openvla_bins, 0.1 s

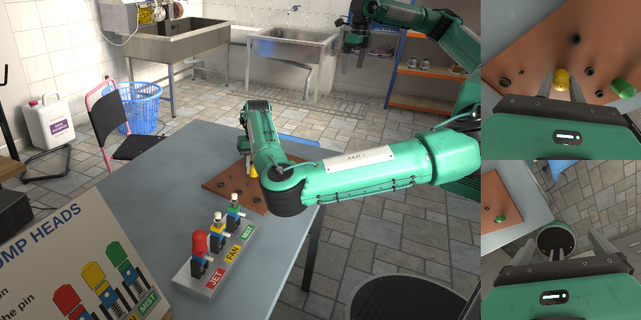R 409 -337 1255, -3 86 50, 66 -36 66, 110. L 45 30 1165, -3 86 50, 97 -10 23, 33. Camera 642, 3 -86 -50

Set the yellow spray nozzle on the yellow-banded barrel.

128 128 128 128 128 128 255 128 128 128 128 128 128 60
